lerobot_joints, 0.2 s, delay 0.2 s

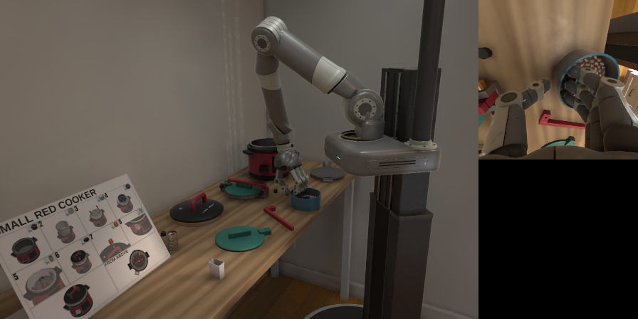R joints 13 47 -38 135 50 37 113, 244 -232 52, -15 15 -98, -69 69 21, 27, tips 0 -26 176, 30 24 178, 0 24 178, -30 24 178. Torso joints 893. Base. Camera 553 1142 607, -6 -96 -28, -100 8 -5
{"j1.pos": 13.5, "j2.pos": 47.2, "j3.pos": -38.3, "j4.pos": 135.4, "j5.pos": 49.6, "j6.pos": 37.3, "j7.pos": 112.6, "grip.pos": 17, "thumb_x.pos": 0.0, "thumb_y.pos": -26.4, "thumb_z.pos": 175.5, "index_x.pos": 30.3, "index_y.pos": 24.4, "index_z.pos": 177.7, "middle_x.pos": 0.0, "middle_y.pos": 23.5, "middle_z.pos": 177.7, "ring_x.pos": -30.3, "ring_y.pos": 23.8, "ring_z.pos": 177.8, "t1.pos": 893.5, "forward.pos": 0.0, "left.pos": 0.0, "turn_left.pos": 0.0}

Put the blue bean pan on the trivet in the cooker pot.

{"j1.pos": 13.5, "j2.pos": 47.2, "j3.pos": -38.4, "j4.pos": 135.4, "j5.pos": 49.6, "j6.pos": 37.3, "j7.pos": 112.6, "grip.pos": 10, "thumb_x.pos": 0.0, "thumb_y.pos": -20.0, "thumb_z.pos": 175.5, "index_x.pos": 30.3, "index_y.pos": 17.8, "index_z.pos": 177.7, "middle_x.pos": 0.0, "middle_y.pos": 17.0, "middle_z.pos": 177.8, "ring_x.pos": -30.3, "ring_y.pos": 17.4, "ring_z.pos": 177.8, "t1.pos": 893.5, "forward.pos": 0.1, "left.pos": 0.0, "turn_left.pos": 0.0}
